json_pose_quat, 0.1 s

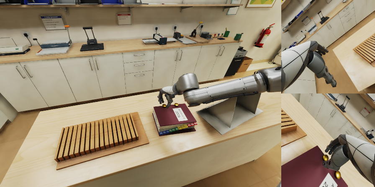R 622 -271 95, 0 -1 -100, 95 33 -1, 32, tips 15 27 134, 26 75 135, 7 75 135, -11 43 71. L 429 499 378, 0 0 -100, -100 -1 0, 104, tips 9 10 133, 25 -112 135, 6 -113 135, -11 -113 131. Base. Head -12 38. Camera 138 -17 587, 77 -17 -62, -21 -98 0
{"right": {"position": [0.622, -0.271, 0.095], "rotation": [0.003, 0.580, 0.814, -0.006], "gripper": 0.032, "thumb": [0.015, 0.027, 0.134], "index": [0.026, 0.075, 0.135], "middle": [0.007, 0.075, 0.135], "ring": [-0.011, 0.043, 0.071]}, "left": {"position": [0.429, 0.499, 0.378], "rotation": [0.002, 0.709, -0.705, 0.000], "gripper": 0.104, "thumb": [0.009, 0.010, 0.133], "index": [0.025, -0.112, 0.135], "middle": [0.006, -0.113, 0.135], "ring": [-0.011, -0.113, 0.131]}, "base": [0.000, 0.000, 0.000], "head": [-0.211, 0.662]}

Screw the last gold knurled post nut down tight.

{"right": {"position": [0.623, -0.273, 0.095], "rotation": [0.000, 0.445, 0.896, -0.004], "middle": [0.007, 0.074, 0.135]}, "left": {"rotation": [0.002, 0.709, -0.705, -0.001]}, "head": [-0.212, 0.662]}
